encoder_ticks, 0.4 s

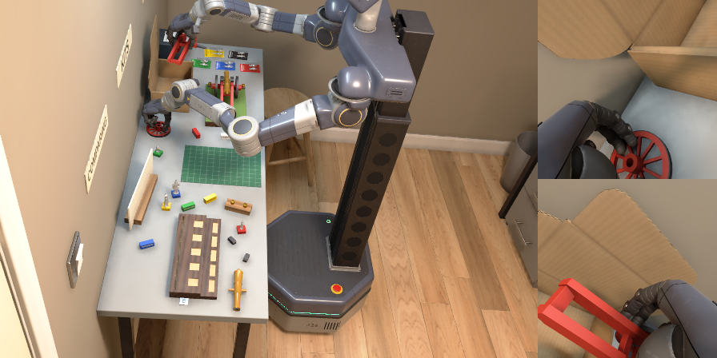R joints 37 76 -61 86 34 -101 38, 592 -275 1028, -6 -24 -97, 97 -25 0, 42, tips 16 18 124, 24 75 126, 6 75 126, -10 43 56, -22 42 51. L joints 6 71 -81 52 57 -49 21, 650 -39 841, 0 0 -100, -87 50 0, 34, tips 15 -23 124, 24 -72 125, 6 -72 125, -10 -40 66, -22 -39 59. Torso joints 551. Base. Camera 443 1551 2138, -9 -72 -69, -99 2 12
2469,2917,1358,3026,2434,897,2476,42,16,18,124,24,75,126,6,75,126,-10,43,56,-22,42,51,2115,2853,1125,2639,2698,1488,2282,34,15,-23,124,24,-72,125,6,-72,125,-10,-40,66,-22,-39,59,551,0,0,2048

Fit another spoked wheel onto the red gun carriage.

2469,2918,1358,3026,2434,897,2476,27,16,36,121,24,66,124,6,65,123,-11,43,56,-22,42,51,2115,2853,1125,2640,2698,1488,2283,25,15,-27,124,23,-67,125,6,-68,125,-10,-40,66,-21,-39,59,551,0,0,2048
